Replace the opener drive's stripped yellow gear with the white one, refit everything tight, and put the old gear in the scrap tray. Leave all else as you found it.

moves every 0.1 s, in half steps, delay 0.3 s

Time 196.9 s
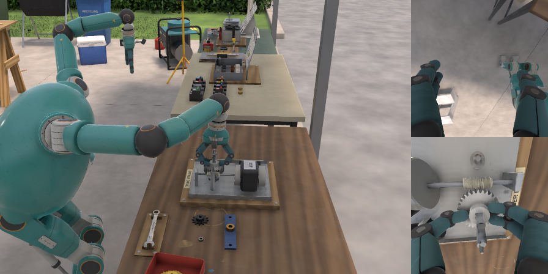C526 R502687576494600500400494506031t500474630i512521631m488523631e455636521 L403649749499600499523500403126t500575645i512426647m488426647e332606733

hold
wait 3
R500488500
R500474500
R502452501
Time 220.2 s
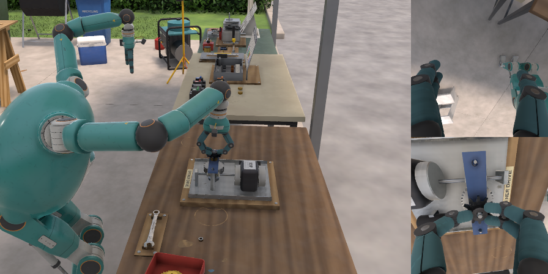C526 R502676577493600501401493508016t500481629i512515631m488515631e456633523 L403649749500600499523500403126t500575645i512426647m488426647e332605733

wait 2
R501500503
R504502502
R503504504500494500500
R502506505500490500500
R500504504500496500500
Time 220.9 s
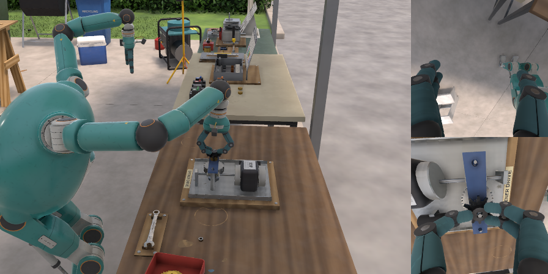C526 R502675577493600501401493508016t500481629i512515631m488515631e456633524 L403649749500600499523500403126t500575645i512426647m488426647e332605733

R498502504500506500500
R499502502500512500500
R500502500500512500500
R502502501500504500500
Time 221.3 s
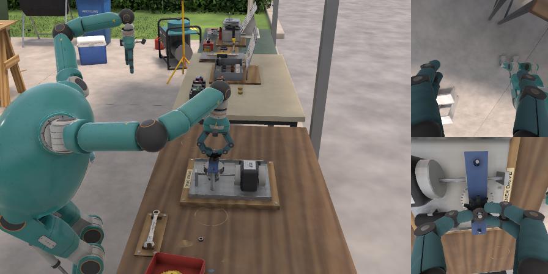C526 R502676577493600500400493505016t500481629i512515631m488515631e456633524 L403649749500600499523500403126t500575645i512426647m488426647e332605733

R504502502500494500500
R503504504
R501504503
hold
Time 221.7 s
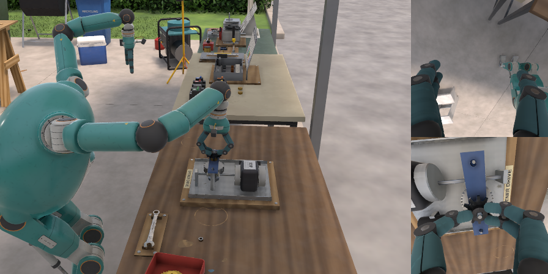C526 R502676577493600501401493510016t500481629i512515631m488515631e456633523 L403649749500600499523500403126t500575645i512426647m488426647e332605733

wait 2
R501504503
R501510503
R501512503
hold
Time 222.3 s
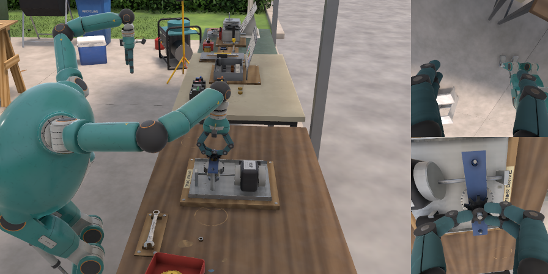C526 R502677577493600501401493508016t500481629i512515631m488515631e456634523 L403649749500600499523500403126t500575645i512426647m488426647e332605733

R502500501
hold
hold
hold
